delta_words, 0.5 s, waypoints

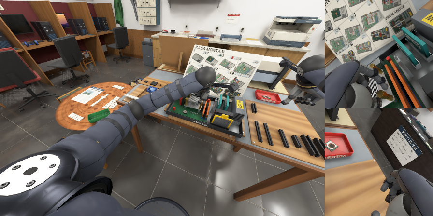R 613 341 393, -1 100 0, 99 1 14, 25, tips 17 19 106, 16 75 108, 6 44 74, -10 40 66, -21 39 60. L 209 373 448, 0 100 2, -42 2 -91, 0, tips 2 -37 124, 28 -58 125, 7 -44 70, -10 -41 62, -22 -41 56. Base. Camera 1261, 0 68 73, 100 0 0

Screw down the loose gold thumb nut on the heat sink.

R right 0 tipaway 0 open 1t500500500i500501500m500500500r500500499l500500500 L right 0 tipaway 0 open 1t514498499i488501499m500500500r500500499l501500499 B500500500
